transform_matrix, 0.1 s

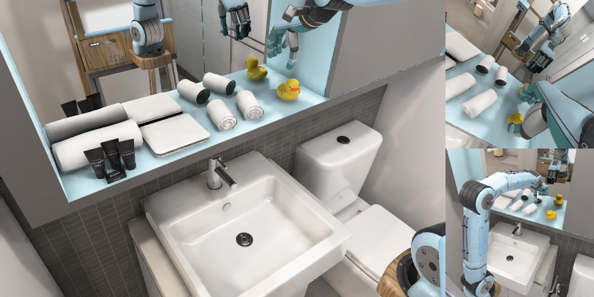R 786 -134 1319, 10 -3 -99, 99 0 10, 58, tips 15 13 125, 21 85 126, 4 86 125, -12 87 122, -27 86 110. Camera 168 461 1673, 66 -43 -62, -55 -84 0
matrix: 0.002 0.995 0.104 0.786 1.000 0.000 -0.026 -0.134 -0.026 0.104 -0.994 1.319; gripper: 0.058; thumb: 0.015 0.013 0.125; index: 0.021 0.085 0.126; middle: 0.004 0.086 0.125; ring: -0.012 0.087 0.122; little: -0.027 0.086 0.110

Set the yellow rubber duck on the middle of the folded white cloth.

matrix: 0.003 0.992 0.129 0.790 0.999 0.001 -0.033 -0.189 -0.032 0.129 -0.991 1.293; gripper: 0.064; thumb: 0.015 0.007 0.125; index: 0.021 0.086 0.125; little: -0.028 0.089 0.110
